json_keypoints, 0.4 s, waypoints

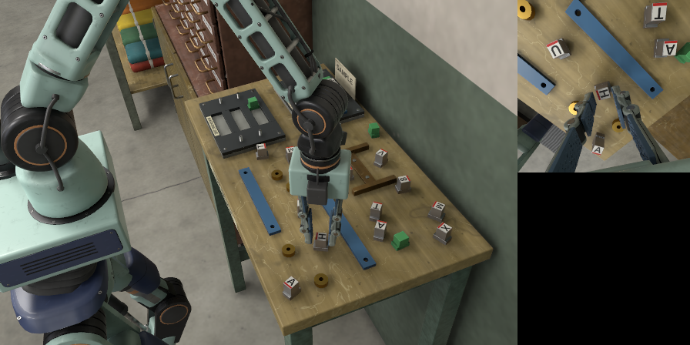R 430 -162 909, 0 0 -100, 85 -52 -1, 30. Base. Camera 182 -706 1622, 19 71 -68, 94 -34 -9
{"arm": {"points": [430.5, -162.7, 1028.9, 408.6, -149.4, 909.1, 451.3, -175.3, 908.8]}, "base": [0.0, 0.0, 0.000]}

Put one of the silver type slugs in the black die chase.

{"arm": {"points": [430.6, -162.7, 1018.8, 408.8, -149.4, 898.9, 451.5, -175.4, 898.7]}, "base": [-0.2, 0.1, 0.000]}
